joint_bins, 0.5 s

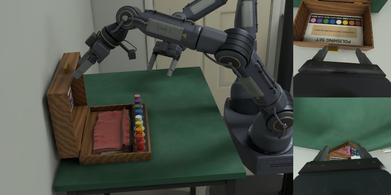R joints 22 0 22 117 17 38 -64, 432 -158 102, 42 48 -77, -75 66 0, 90. L joints 1 33 31 54 -51 58 21, 696 190 283, 75 -3 -66, 4 100 0, 92. Torso joints 317. Base. Camera 508 1302 734, -1 -89 -46, -100 4 -6

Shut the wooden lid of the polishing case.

128 128 128 128 128 128 128 209 98 144 116 106 110 136 149 212 128 128 128 128
